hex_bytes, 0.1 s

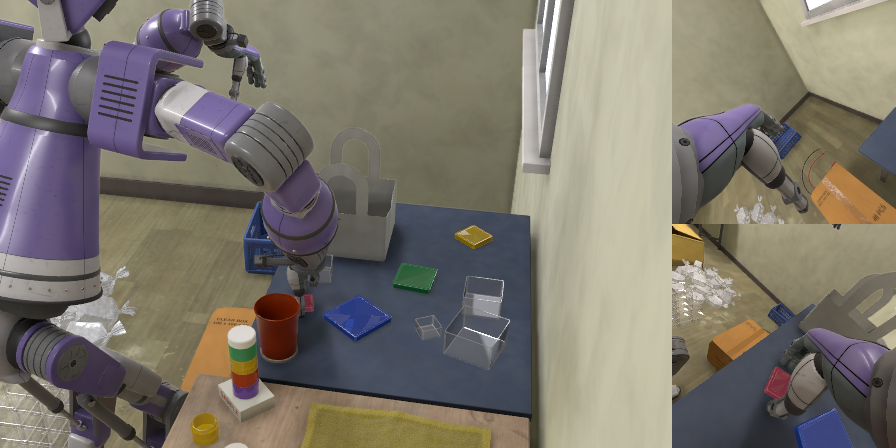R -69 944 1253, 0 100 1, -6 -1 100, 58, tips 15 10 124, 23 83 125, 6 83 125, -10 40 66. L -197 711 1700, 0 100 0, -46 0 -89, 96, tips 15 12 123, 21 -106 124, 4 -106 125, -13 -107 122. Camera 958, 0 53 85, 100 0 0

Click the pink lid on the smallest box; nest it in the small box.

8098037F08008008008427FF8407FF8007C08007FF7C17FF8008008007FF800800800800800000800800800800800800800800800800800800
